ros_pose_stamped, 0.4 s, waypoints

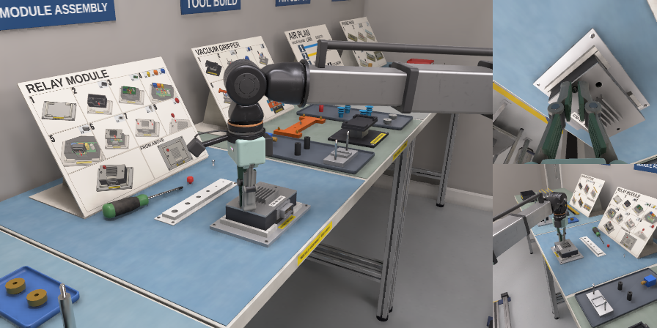R 533 -596 63, -1 1 -100, -64 -77 0, 8. Camera 1189 -180 446, -78 -50 -37, -53 85 -1
pose: {position: {x: 0.5331, y: -0.5956, z: 0.0630}, orientation: {x: -0.940, y: 0.340, z: 0.006, w: 0.004}}
gripper: {position: 0.0078}

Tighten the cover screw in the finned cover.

pose: {position: {x: 0.5321, y: -0.5957, z: 0.0629}, orientation: {x: -0.967, y: 0.253, z: 0.006, w: 0.004}}
gripper: {position: 0.0228}
